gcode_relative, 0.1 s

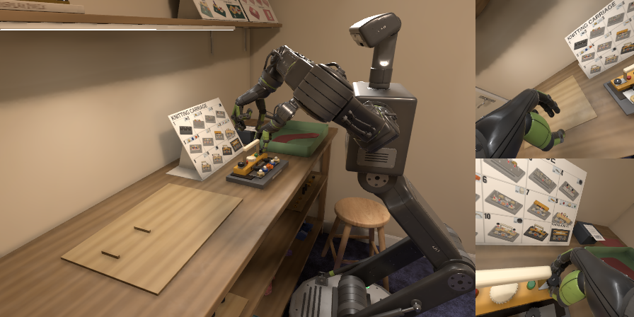R 457 -226 78, 15 16 -98, 71 -70 0, 18, tips 9 31 123, 24 62 125, 6 66 125, -10 43 56, -22 42 51. L 393 191 304, -1 0 -100, -100 1 1, 31, tips 15 -23 124, 24 -69 125, 6 -70 125, -10 -40 66, -21 -39 60. Base. Camera 149 1107 574, 28 -89 -37, -96 -29 -1

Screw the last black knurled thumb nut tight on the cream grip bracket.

T1 G91 G1 X0.0 Y-0.3 Z0.1 A0.0 B0.0 C0.0 S22.2
T1 M100 (thumb) -0.4 -2.3 0.1
T1 M100 (index) 0.0 2.4 0.5
T1 M100 (middle) -0.2 2.0 -0.3
T2 G91 G1 X0.0 Y0.0 Z0.0 A0.0 B0.0 C0.0 S31.5
